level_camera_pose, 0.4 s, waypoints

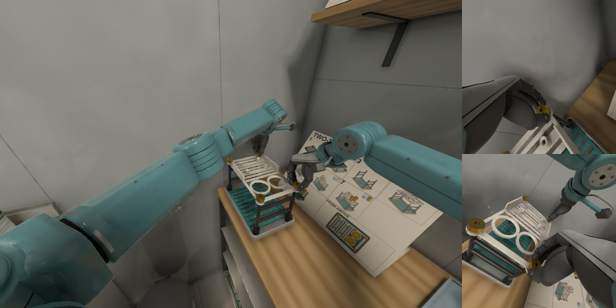R 210 322 382, -1 100 0, -30 0 96, 18, tips 15 29 124, 24 61 126, 7 62 125. L 122 322 594, 0 100 0, 23 0 -97, 17, tips 16 -32 124, 24 -63 125, 7 -64 125. Base. Head 34 29. Camera 508, 0 49 87, 100 0 0
R552581345499600500470500596018t500500500i500500500m500500500 L530580398500600500523500403017t500500500i500500500m500500500 B500500500 E500500

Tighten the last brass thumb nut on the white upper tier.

R552581345500600500526500597002t502518495i498491497m499491497 L530580398500600500468500405001t501482494i499508498m499509497
